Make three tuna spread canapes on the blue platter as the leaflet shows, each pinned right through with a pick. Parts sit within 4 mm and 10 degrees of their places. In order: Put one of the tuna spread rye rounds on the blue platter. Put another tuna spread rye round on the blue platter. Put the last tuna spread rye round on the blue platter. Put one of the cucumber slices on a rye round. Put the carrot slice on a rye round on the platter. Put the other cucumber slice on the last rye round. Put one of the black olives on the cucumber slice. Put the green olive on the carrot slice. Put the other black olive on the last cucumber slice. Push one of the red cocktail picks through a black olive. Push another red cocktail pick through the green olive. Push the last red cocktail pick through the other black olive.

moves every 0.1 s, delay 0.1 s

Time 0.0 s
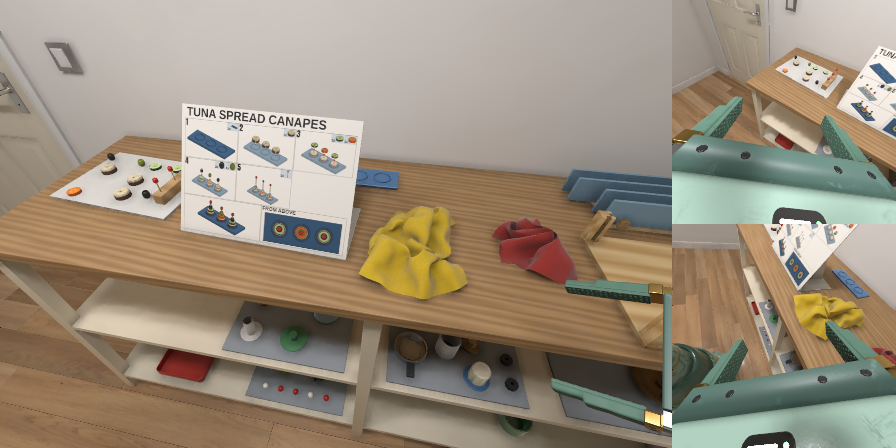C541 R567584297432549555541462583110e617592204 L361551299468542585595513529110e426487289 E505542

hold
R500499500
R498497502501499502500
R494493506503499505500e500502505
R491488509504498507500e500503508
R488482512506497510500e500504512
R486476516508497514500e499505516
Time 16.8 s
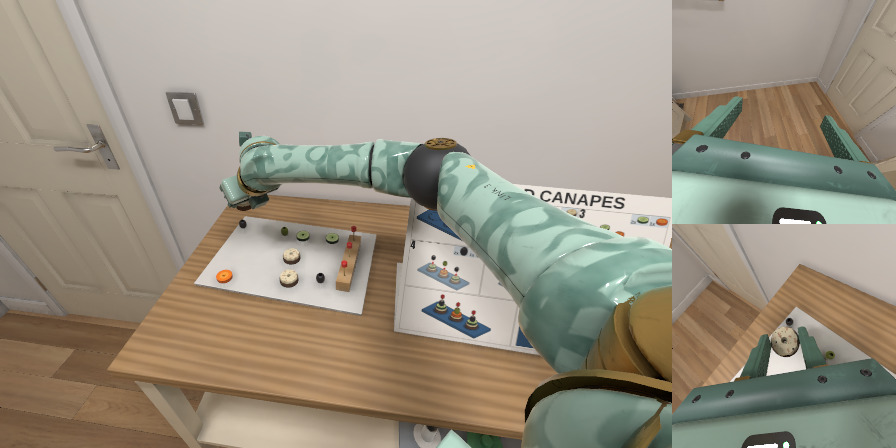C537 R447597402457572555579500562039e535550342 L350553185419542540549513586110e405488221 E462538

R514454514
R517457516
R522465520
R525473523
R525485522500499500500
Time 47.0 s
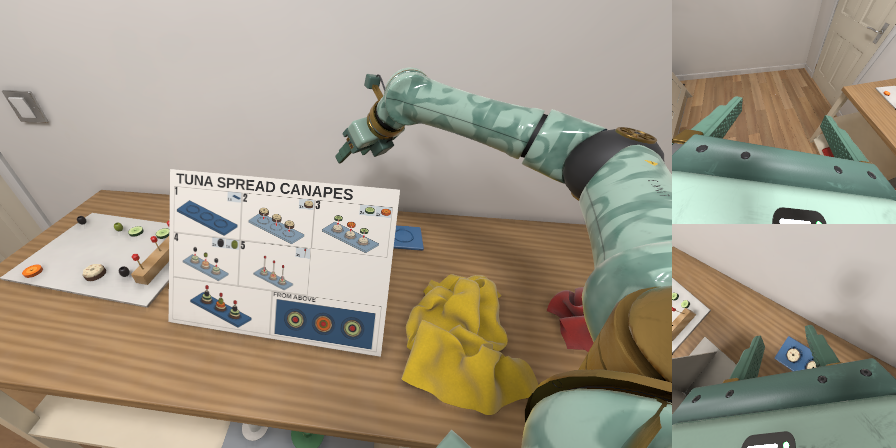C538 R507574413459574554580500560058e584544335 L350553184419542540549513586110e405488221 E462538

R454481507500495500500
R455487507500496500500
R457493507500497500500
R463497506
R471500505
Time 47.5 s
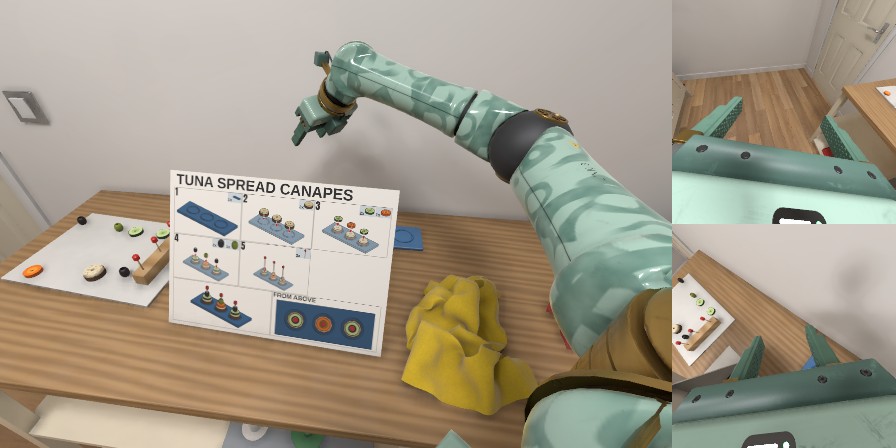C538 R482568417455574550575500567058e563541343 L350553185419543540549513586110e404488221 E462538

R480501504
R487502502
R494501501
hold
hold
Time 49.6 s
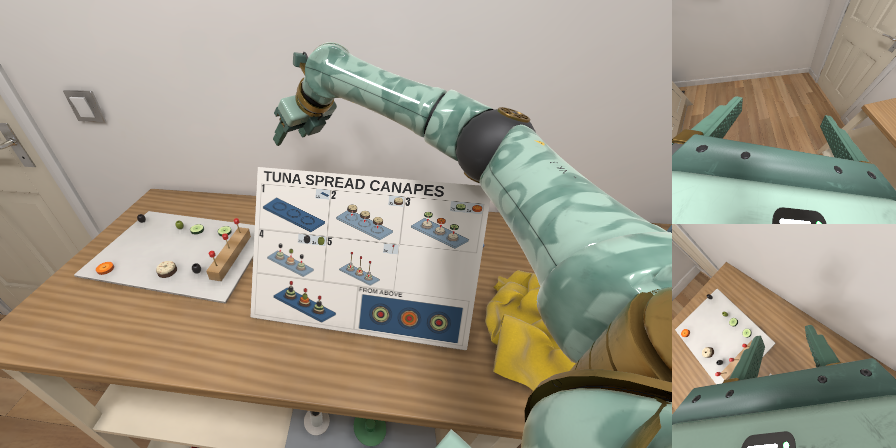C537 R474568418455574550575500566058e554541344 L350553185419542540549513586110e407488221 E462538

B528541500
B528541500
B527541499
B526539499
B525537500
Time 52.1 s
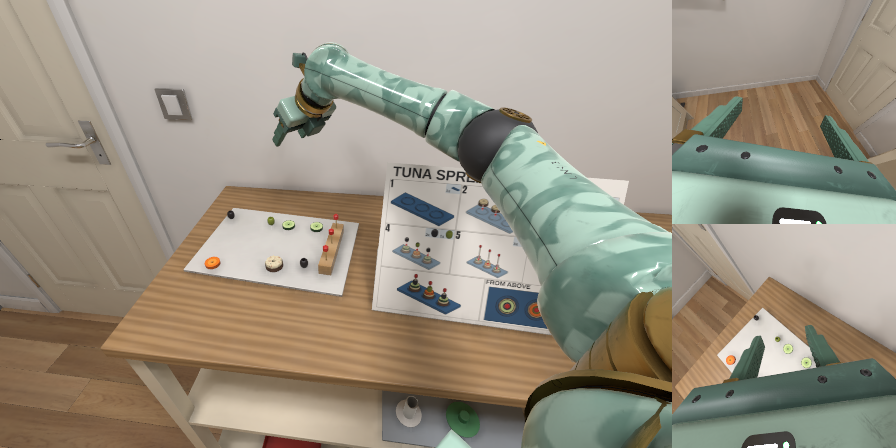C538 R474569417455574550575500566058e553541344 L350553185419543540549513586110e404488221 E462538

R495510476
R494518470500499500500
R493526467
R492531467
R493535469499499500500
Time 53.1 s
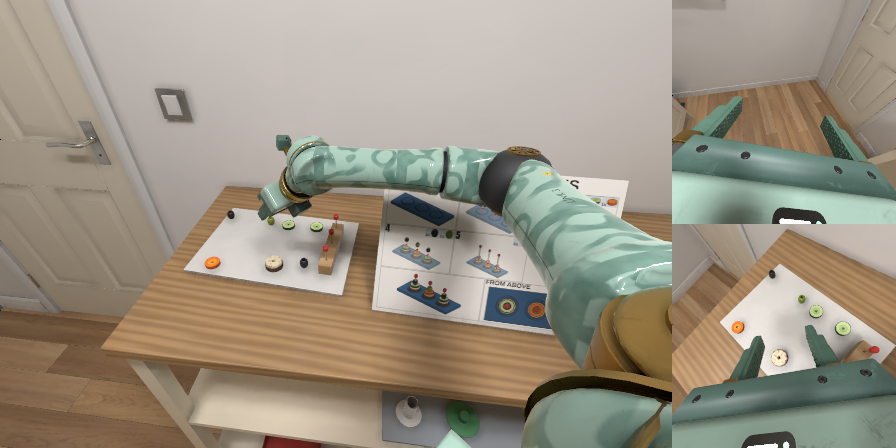C538 R467599387454574549573500568058e562553342 L350553185419543540549513586110e404488221 E462538

R496538482
R497533485
R498526489500499500500
R499518493
R499512496
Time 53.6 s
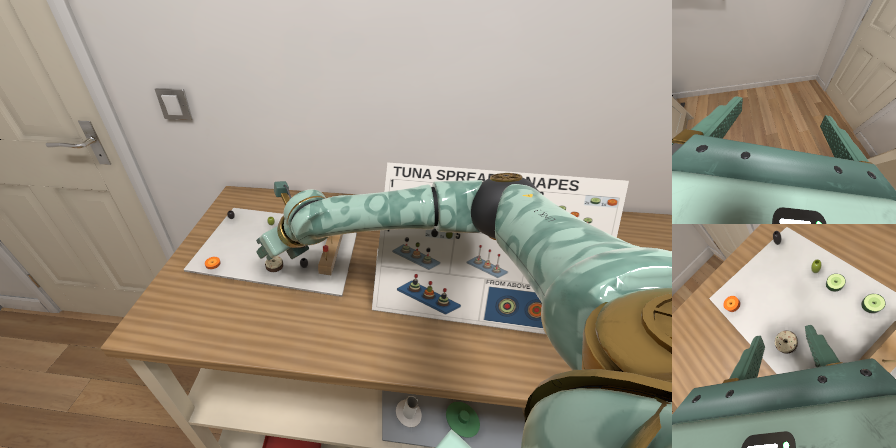C538 R465617379454574548572500569058e561562340 L350553185419543540549513586110e405488221 E462538

R500506498e498498501
Re499497501
hold
hold
R497504503
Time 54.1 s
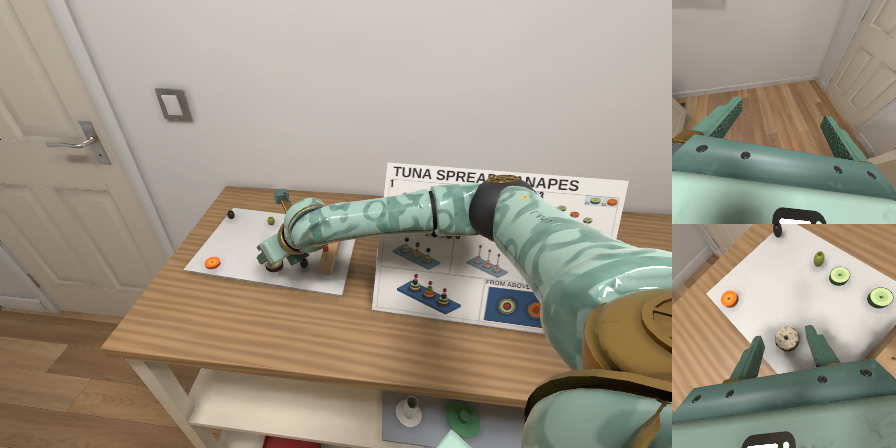C538 R465620379454574548572500569058e560563340 L350553185419542540549513586110e404488221 E462538

R494510506
R495514505
R498516502
R500513500
R501509500
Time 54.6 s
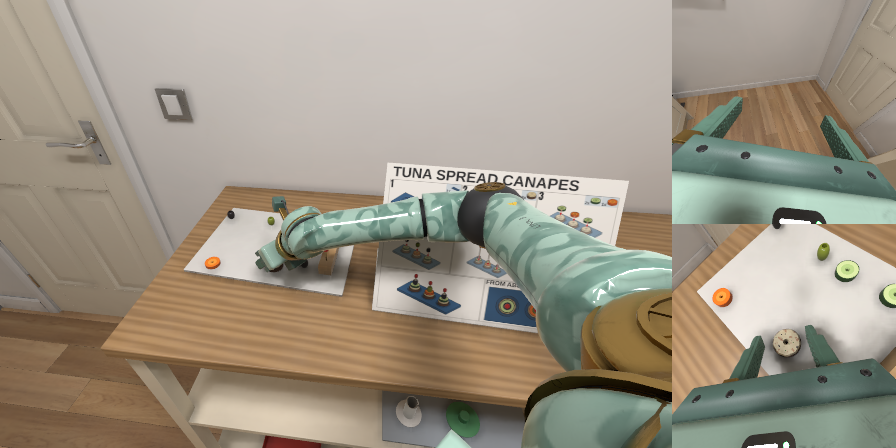C538 R463626381454574548572500569058e557565340 L350553185419543540549513586110e404488221 E462538

R501506500
R500503500
hold
hold
R500499499500500500478
hold
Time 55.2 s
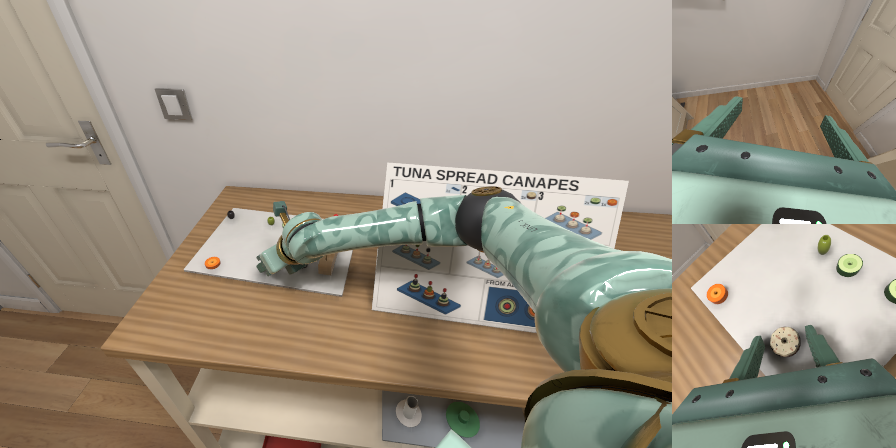C538 R463629381454574548572500569058e556567339 L350553185419542540549513586110e404488221 E462538

hold
hold
R500498500
R500493500500500500496
R501487500
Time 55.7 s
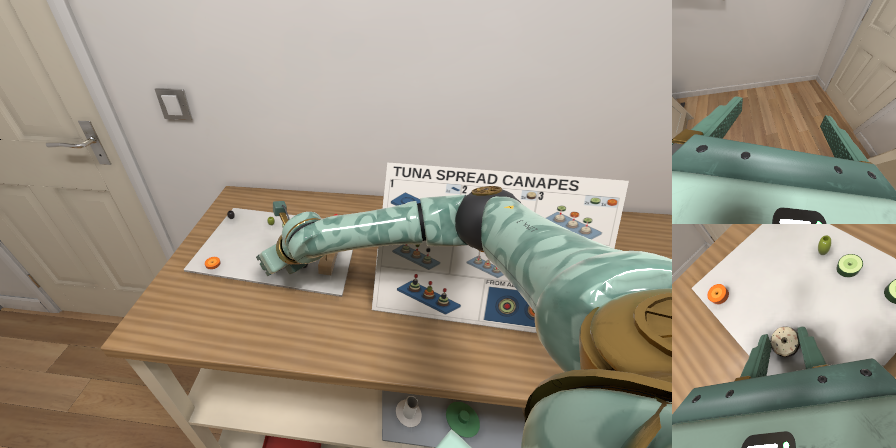C538 R463628381454574548572500569038e556567339 L350553185419542540549513586110e404488221 E462538

R501478500
R502469502
R503459504500502500500
R505453505500503500500
R509449508500504500500
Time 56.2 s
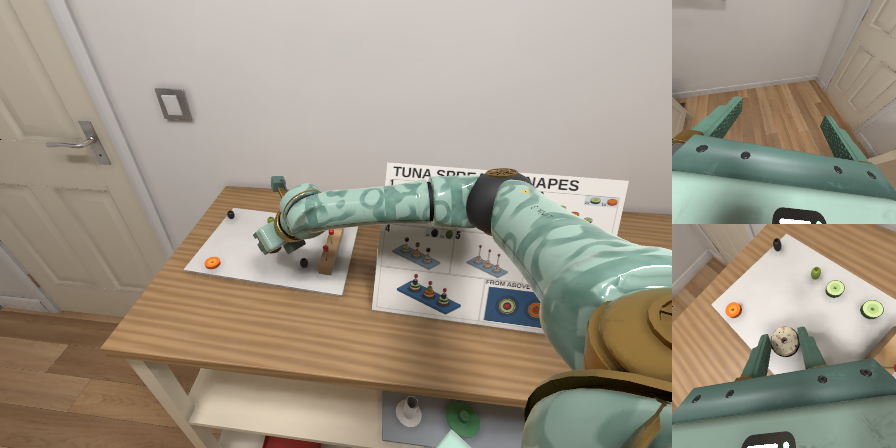C538 R464612382454574549573500568038e559560341 L350553185419542540549513586110e404488221 E462538

R512449512500505500500
R516450517500506500500
R519452520499507500500
R523456524499508500500
R527461527500508499500
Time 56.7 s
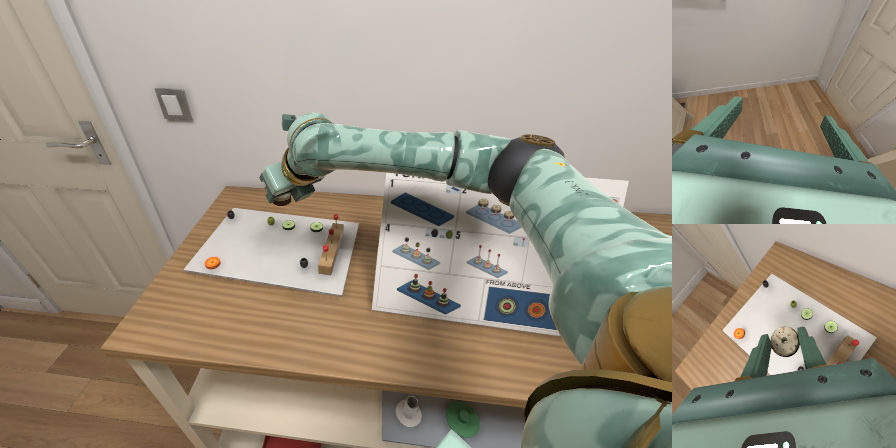C538 R471588389459574553579500561038e564549342 L350553185419542540549513586110e404488221 E462538

R530466530500507500500
R534471534500507500500
R536478536501507500500
R537483537501506500500
R536489536500505500500
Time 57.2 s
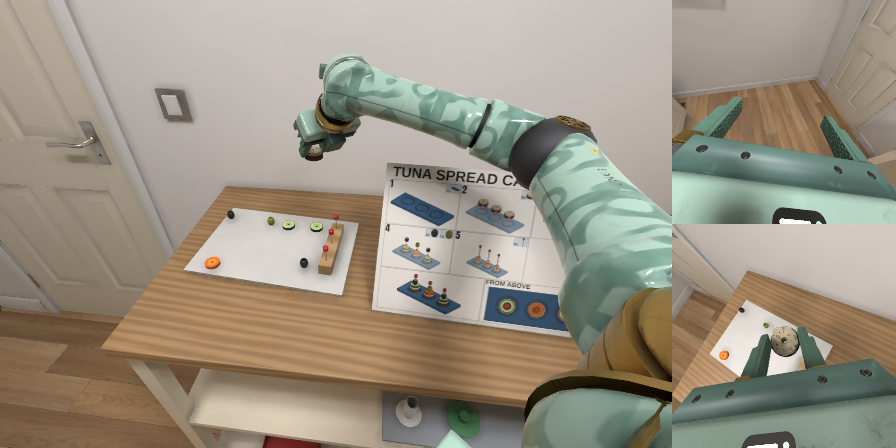C538 R490570408467574558587500549038e569543341 L350553185419542540549513586110e404488221 E462538

R534494534500504500500e504495499
R530498529501503500500
R524500522
R516502515
R510502510
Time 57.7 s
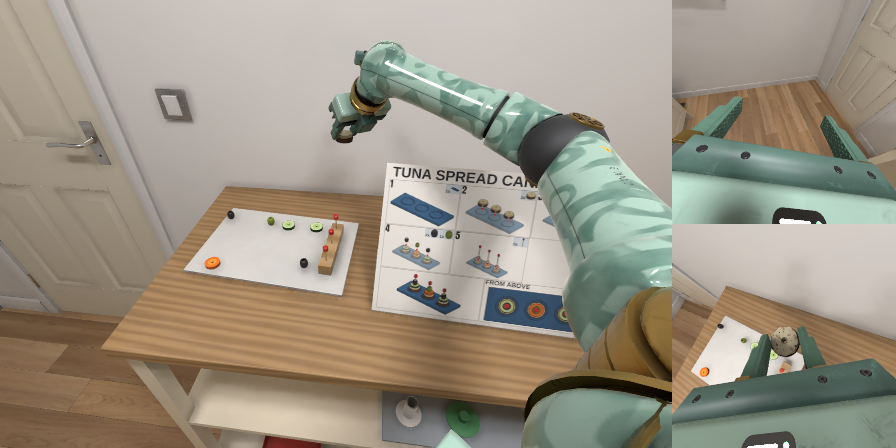C538 R506568424470574560589501545038e572541340 L350554185419542540549513586110e404488221 E462538

R505501505
hold
R501499500500501499500
hold
R500499499500500500500
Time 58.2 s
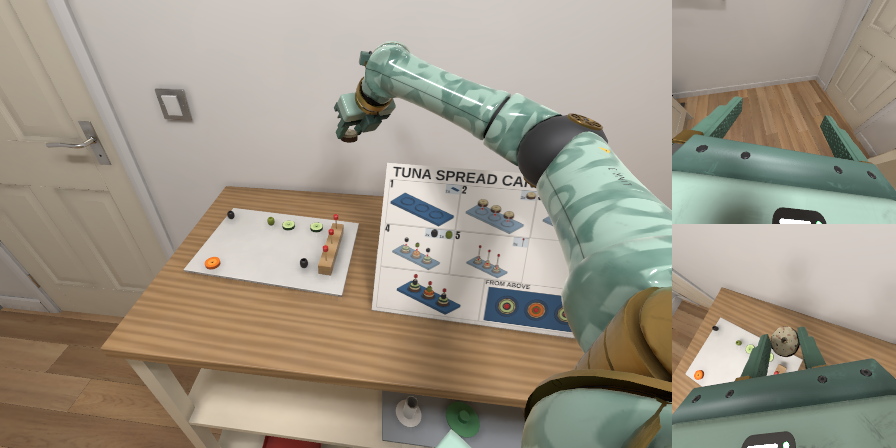C538 R507569426470574560590500544038e571542340 L350554185419542540549513586110e404488221 E462538

hold
hold
B498498500
B495495500
B492491500
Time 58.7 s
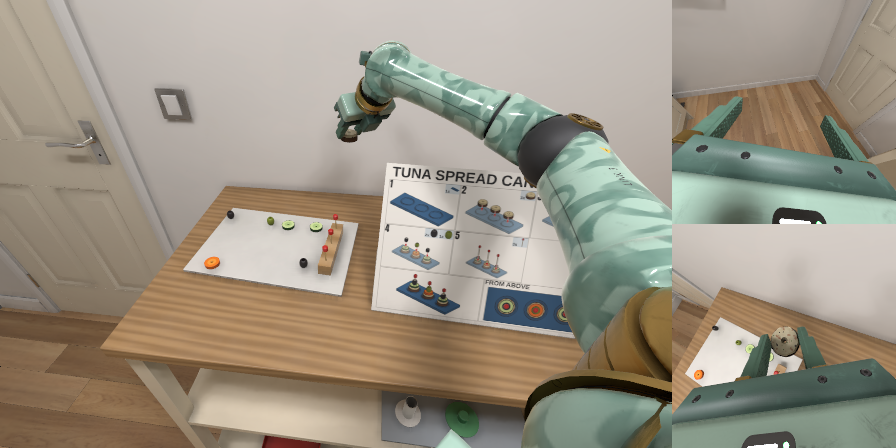C538 R508569426471574560590500544038e572542340 L350554185419543540549513586110e404488221 E462538

B489487500
B486483501
B483479501
B480476500
B477473500
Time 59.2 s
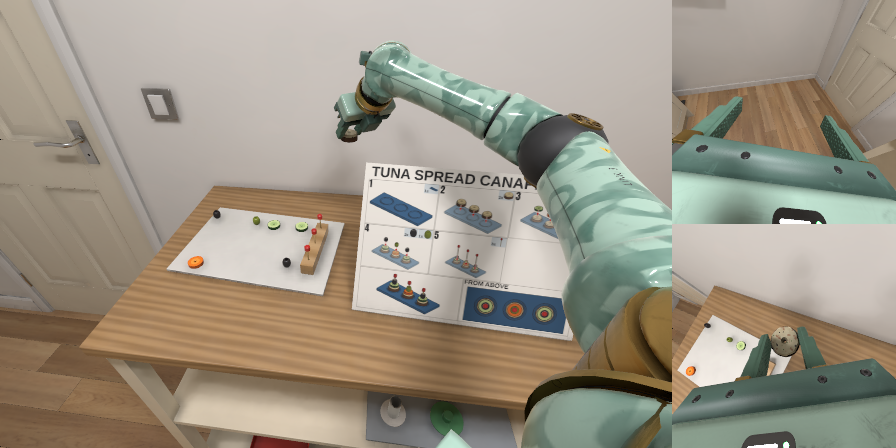C538 R508569426471574560590500544038e570542340 L350554185419543540549513586110e403488221 E462538

B475470501
B473468501
B471466501
B470464501
B469463501
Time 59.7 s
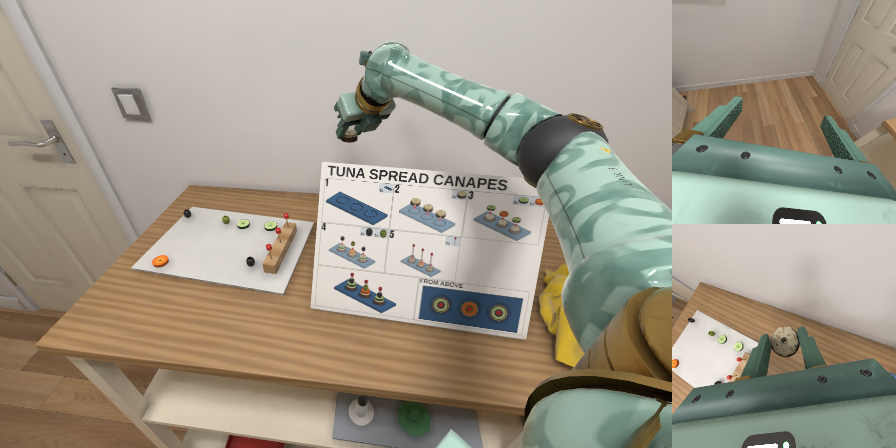C538 R507569426471574560590500544038e569542340 L350554185419543540549513586110e402488221 E462538

B468463500
B468462500
B468462501
R500500500 B468462501
B469463501
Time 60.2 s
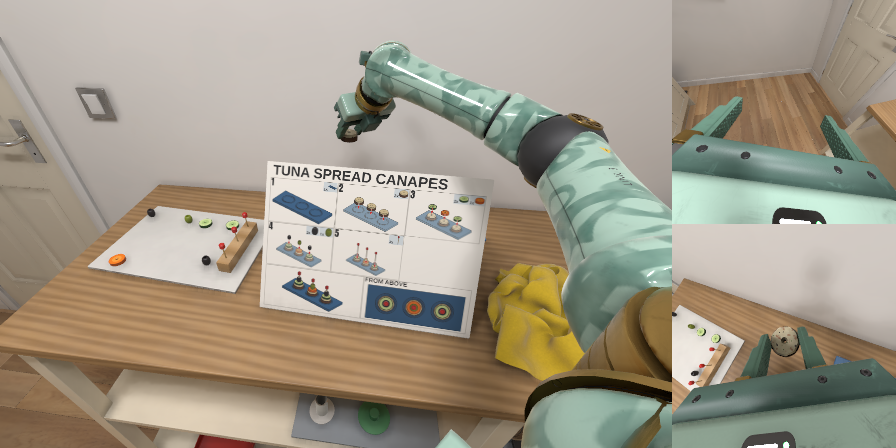C538 R507569426470574560590500544038e569542340 L350554185419542540549513586110e402488221 E462538

B470464501
B471466501
B473468501
B475471500
B477474500
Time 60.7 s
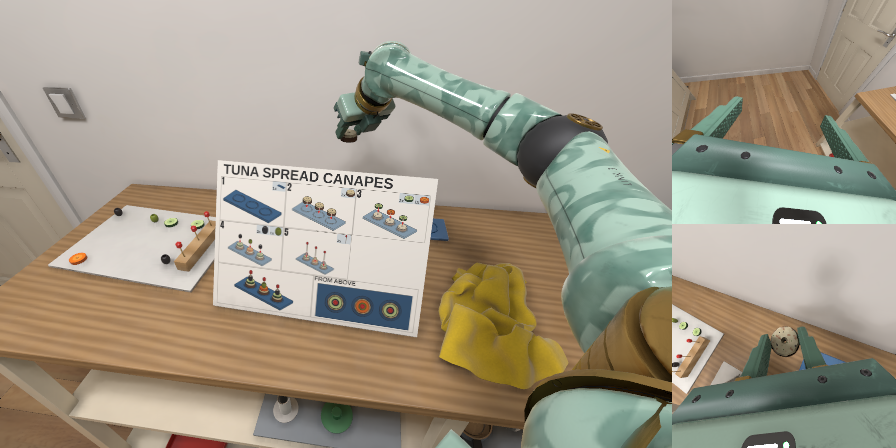C537 R507569426470574560590500544038e569542341 L350553185419542540549513586110e402488221 E462538

B480476501
B483479501
B486483500
B489487500
B492491500
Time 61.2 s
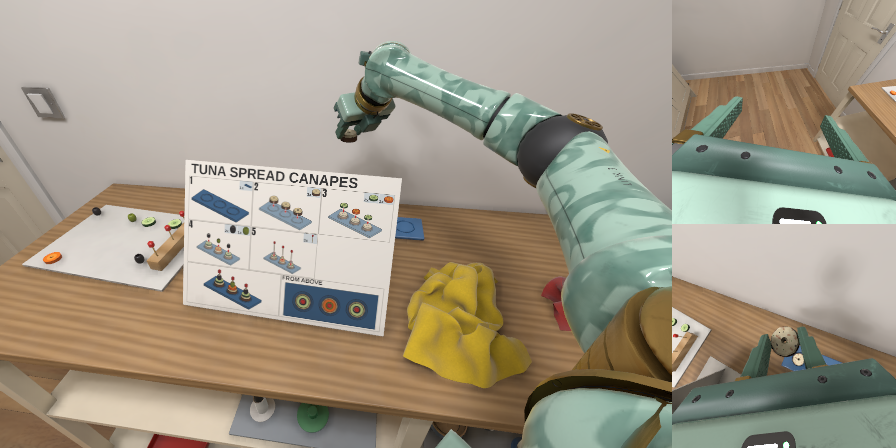C538 R507569426470574560590500544038e570542340 L350553185419542540549513586110e403488221 E462538

B495495500
hold
hold
hold
hold
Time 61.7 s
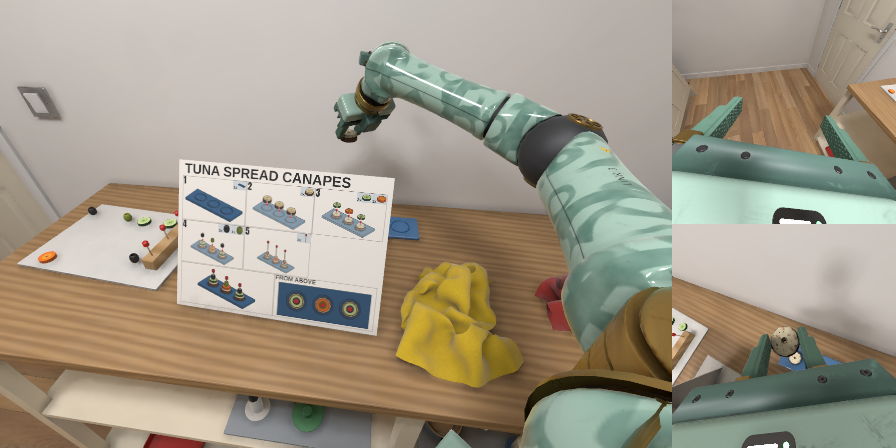C538 R507569426470574560590500544038e572542340 L350554185419543540549513586110e404488221 E462538

hold
R506500501
R512502503500501500500
R518507504500502500500
R524513504500503500500
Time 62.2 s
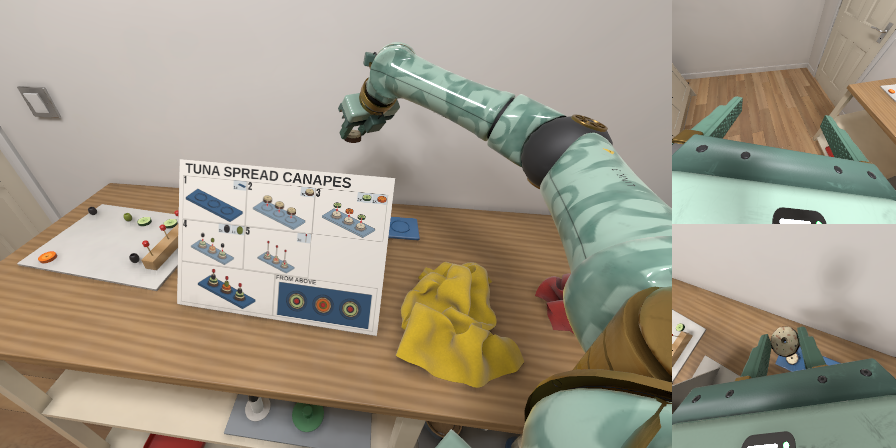C538 R511570427471574560590500543038e573542340 L350554185419543540549513586110e404488221 E462538

R530522501500504500500
R532530498500505500500
R531536495500506500500
R529539492500507500500
R527540489500508500500
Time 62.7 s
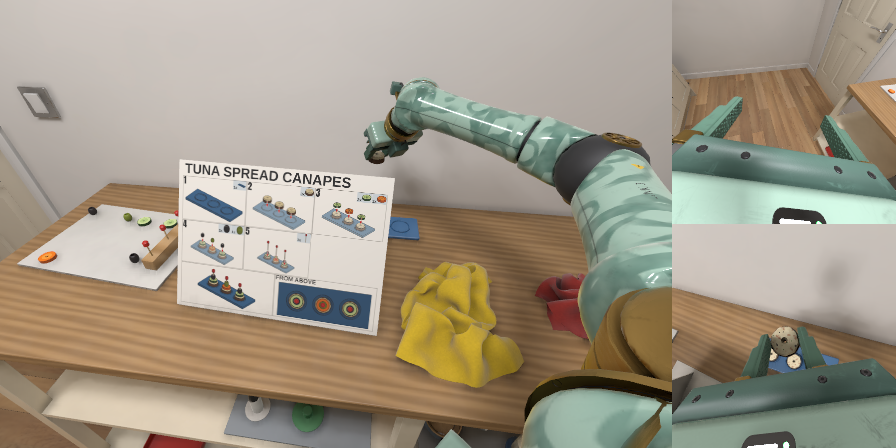C538 R526585426477574563594500534038e583546336 L350554185419542540549513586110e404488221 E462538

R525540488500508500500
R523541486500507500500
R522542485500507500500
R519540485500506500500
R517538485500505500500
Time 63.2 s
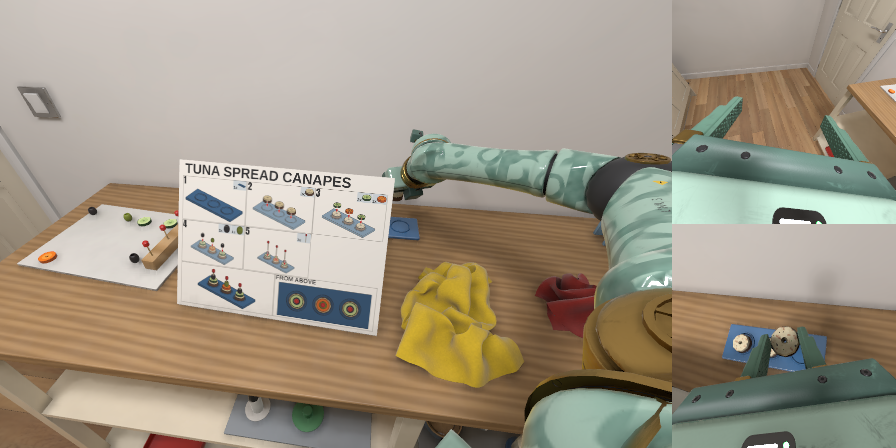C538 R539607419486574566598500520038e592550330 L350554185419542540549513586110e404488221 E462538

R513532486500504500500
R510525488500503500500
R507518491499502500500
R504511495
R502505497500501500500
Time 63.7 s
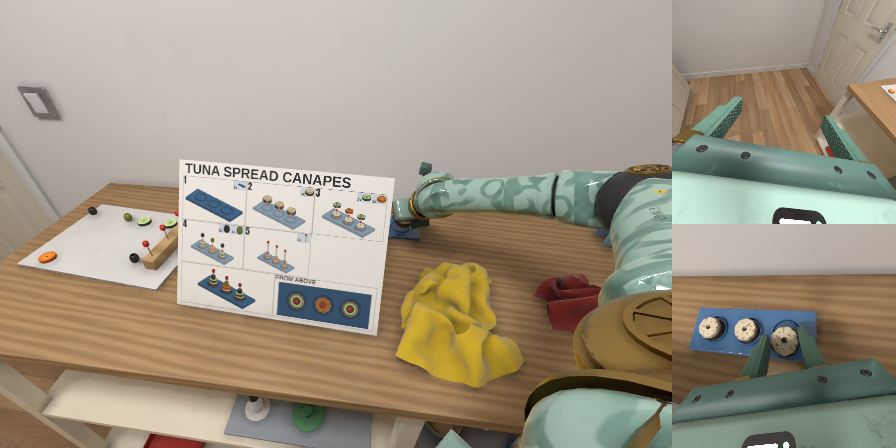C538 R545622413490575566599500515038e595552328 L350554185419542540549513586110e404488221 E462538

hold
hold
hold
R499501506
R498503512
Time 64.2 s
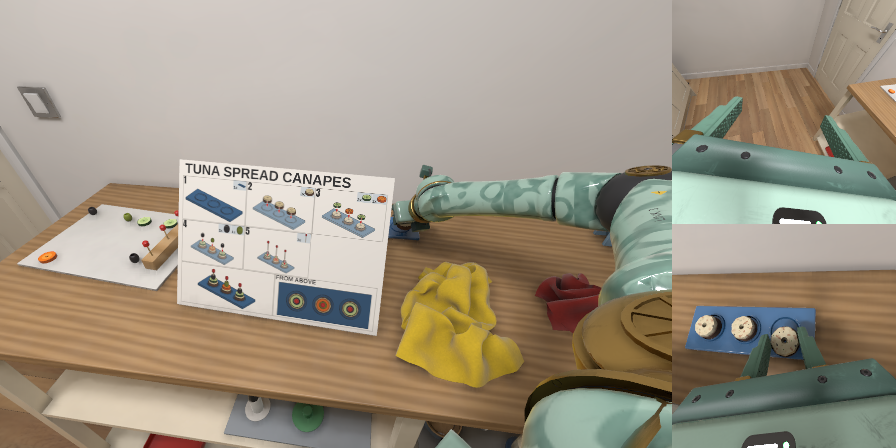C538 R545623413491574566599500514038e595553328 L350554185419542540549513586110e404488221 E462538

R498507513
R498510511
R499510506
R500507502
R500504500
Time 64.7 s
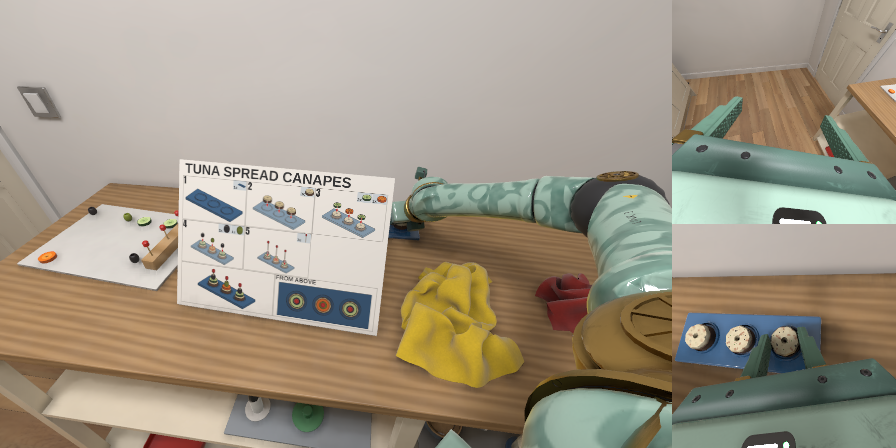C538 R544627419491575566599500514038e590556330 L350554185419543540549513586110e404488221 E462538

R500502499500500500520
R501501499
hold
hold
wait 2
R500493500
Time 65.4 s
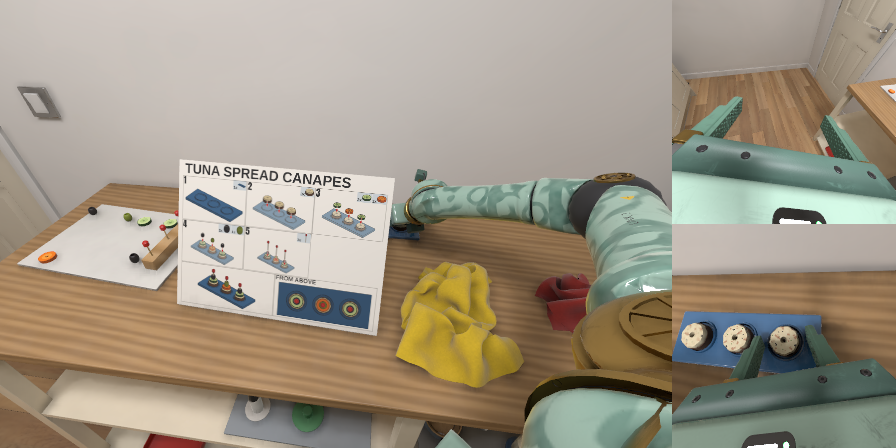C538 R545628419491574566599500514058e589557330 L350554185419542540549513586110e404488221 E462538

R500486500
R500477500
R500469500500501500493
R500460501500503500500
R500453502500504500500
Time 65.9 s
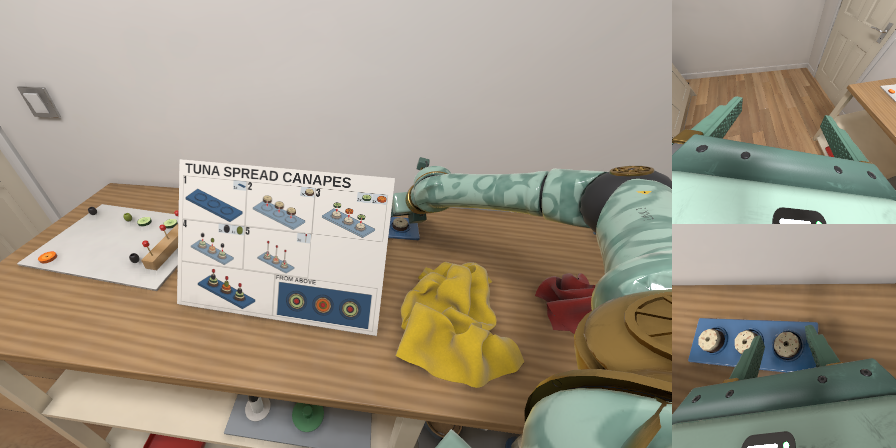C538 R545619419491574566599500513057e592553329 L350554185419542540549513586110e404488221 E462538

R501448503500507500500e503485500
R501447504501509500500e499487502
R501449507501508500500e496489504
R501453509500507500500
R500462512500505500500
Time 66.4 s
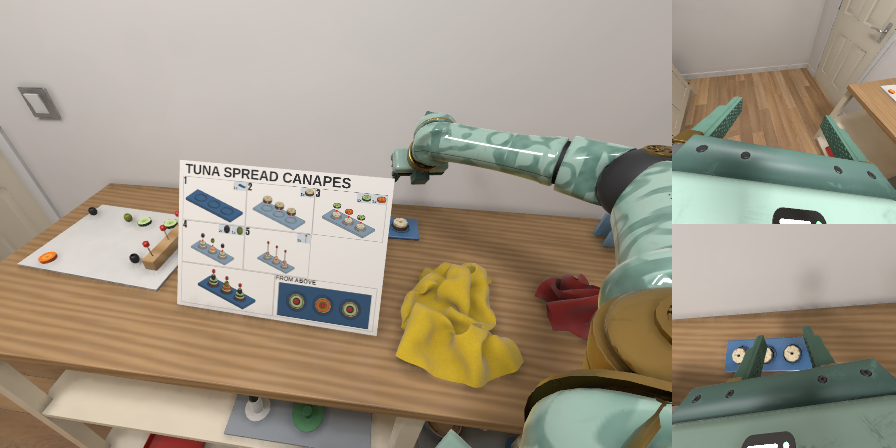C537 R545592421499574568600500502051e593546330 L350554185419542540549513586110e404489221 E462538

R499472513500503500500
R499486512500502500500
R499498510
R500502506
R500501502
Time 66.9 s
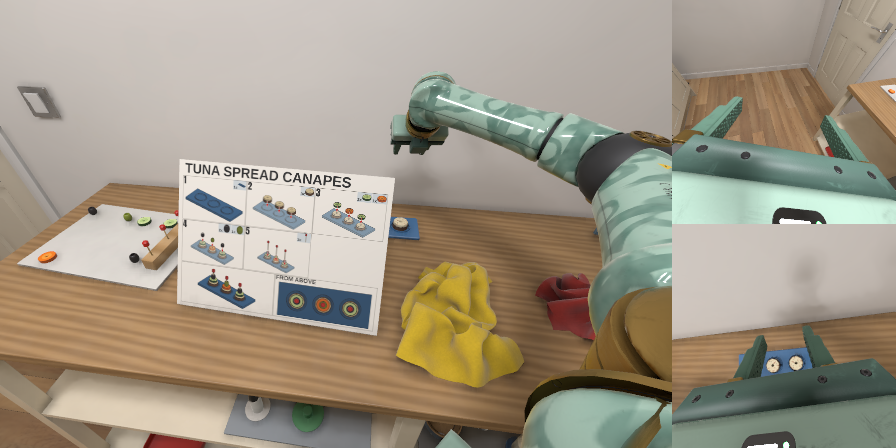C537 R545580427503574567600500496051e588544333 L350553185419542540549513586110e404488221 E462538

hold
hold
hold
B502502500
B504504500
B506506500
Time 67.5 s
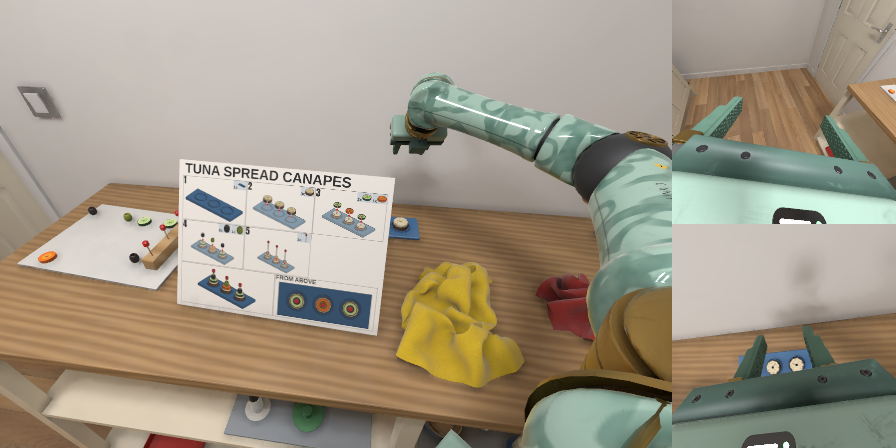C538 R544581427503574567600500496051e587545333 L350553185419542540549513586110e404488221 E462538

B508509500
B510511500
B512513500
B514515500
B516517500
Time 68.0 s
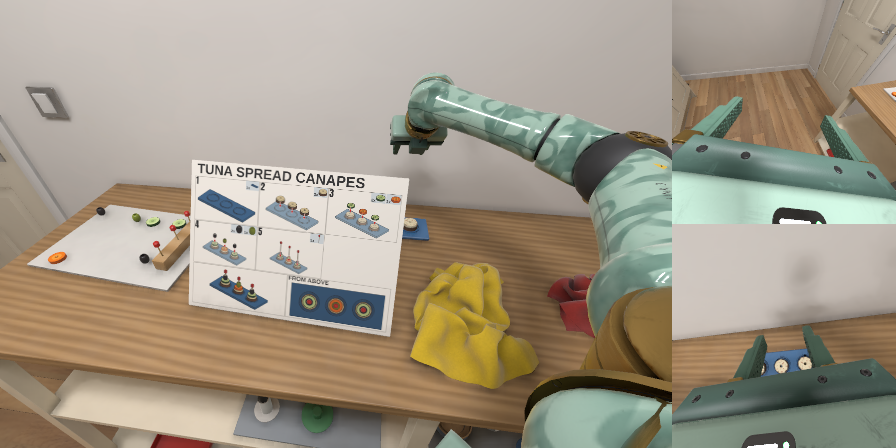C537 R545581427503574567600500496051e587545333 L350553185419542540549513586110e404488221 E462538

B517518500
B519520500
B521523500
B522524500
B524525500
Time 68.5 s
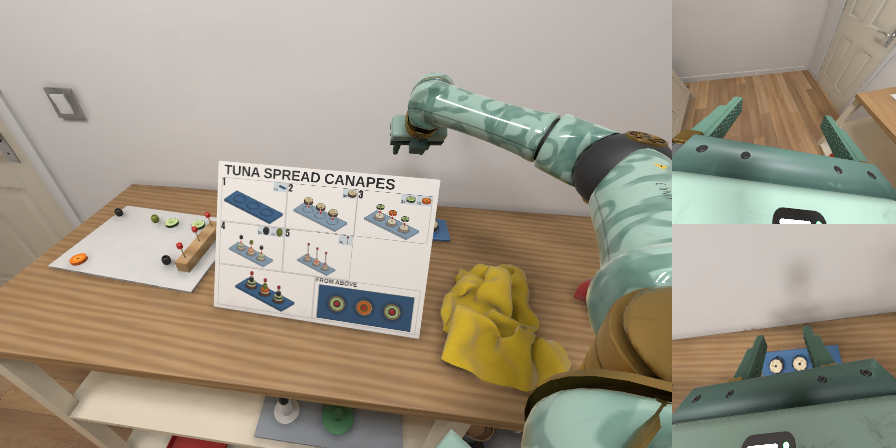C538 R544581427503574567600500496051e587544333 L350553185419542540549513586110e404488221 E462538

B526527500
B527529500
B527529500
B528530500
B529532500
